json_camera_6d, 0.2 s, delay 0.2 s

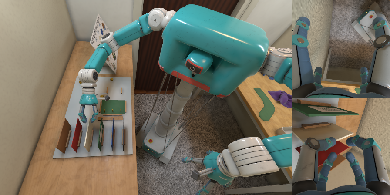R -282 109 673, -2 100 8, -44 6 -90, 30, tips 0 -22 123, 22 0 123, 0 22 123, -22 0 123. L 199 255 467, -13 59 80, -87 -46 20, 126, tips 0 73 123, 73 0 123, 0 -73 123, -73 0 123. Base. Camera 793, 13 -59 -79
{"right": {"position": [-0.282, 0.109, 0.673], "rotation": [0.898, 0.055, -0.437, -0.440, 0.058, -0.896], "gripper": 0.030, "thumb": [0.000, -0.022, 0.123], "index": [0.022, 0.000, 0.123], "middle": [0.000, 0.022, 0.123], "ring": [-0.022, 0.000, 0.123]}, "left": {"position": [0.199, 0.255, 0.467], "rotation": [-0.483, 0.663, -0.573, -0.866, -0.461, 0.196], "gripper": 0.126, "thumb": [0.000, 0.073, 0.123], "index": [0.073, 0.000, 0.123], "middle": [0.000, -0.073, 0.123], "ring": [-0.073, 0.000, 0.123]}, "base": [0.000, 0.000, 0.000]}

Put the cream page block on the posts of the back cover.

{"right": {"position": [-0.299, 0.111, 0.692], "rotation": [0.809, 0.061, -0.584, -0.587, 0.045, -0.809], "gripper": 0.031, "thumb": [0.000, -0.022, 0.123], "index": [0.022, 0.000, 0.123], "middle": [0.000, 0.022, 0.123], "ring": [-0.022, 0.000, 0.123]}, "left": {"position": [0.199, 0.255, 0.467], "rotation": [-0.482, 0.662, -0.574, -0.866, -0.460, 0.197], "gripper": 0.126, "thumb": [0.000, 0.073, 0.123], "index": [0.073, 0.000, 0.123], "middle": [0.000, -0.073, 0.123], "ring": [-0.073, 0.000, 0.123]}, "base": [0.000, 0.000, 0.000]}
